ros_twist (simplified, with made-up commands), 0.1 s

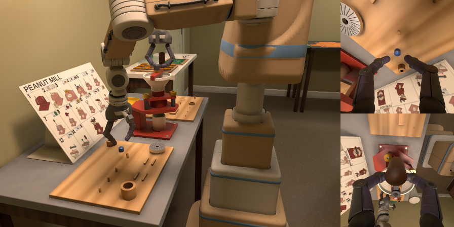R 360 -36 261, 0 7 -100, -100 0 0, 9, tips 0 -15 129, 0 11 130. L 438 226 61, 10 -12 -99, 62 79 -3, 31, tips 0 24 146, 0 -24 147. Base. Camera 65 969 478, 23 -90 -37, -97 -24 -2

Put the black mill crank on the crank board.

right_twist: {linear: {x: 0.000, y: 0.000, z: 0.039}, angular: {x: 0.00, y: 0.00, z: 0.00}}
right_gripper: {position: 0.000}
right_thumb: {thumb_x: 0.000, thumb_y: 0.000, thumb_z: 0.000}
right_index: {index_x: 0.000, index_y: 0.000, index_z: 0.000}
left_twist: {linear: {x: 0.000, y: 0.000, z: 0.000}, angular: {x: 0.00, y: 0.00, z: 0.00}}
left_gripper: {position: 0.031}
left_thumb: {thumb_x: 0.000, thumb_y: 0.000, thumb_z: 0.000}
left_index: {index_x: 0.000, index_y: 0.000, index_z: 0.000}
cmd_vel: {linear: {x: 0.000, y: 0.000}, angular: {z: 0.00}}
